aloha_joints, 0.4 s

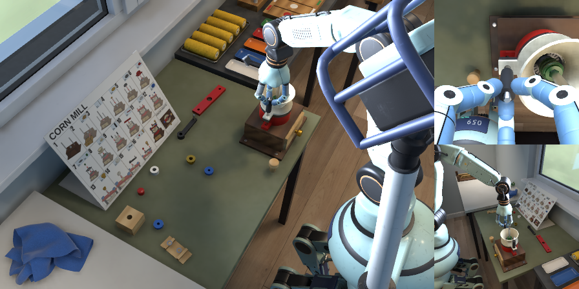R joints 23 2 113 6 55 93, 357 -148 214, 2 1 -100, -50 -87 -2, 12, tips 0 -14 146, 13 7 146, -12 7 145. Torso joints 188. Base. Camera 20 762 1190, 31 -54 -78, -86 -50 0
[0.407, 0.035, 1.974, 0.110, 0.955, 1.627, 0.08, 0.000, -0.014, 0.146, 0.013, 0.007, 0.146, -0.012, 0.007, 0.145, 0.188, 0.000, 0.000, 0.000]

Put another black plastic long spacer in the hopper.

[0.406, 0.039, 1.982, 0.111, 0.940, 1.626, 0.13, 0.000, -0.017, 0.146, 0.016, 0.009, 0.146, -0.016, 0.009, 0.146, 0.188, 0.000, 0.000, 0.000]
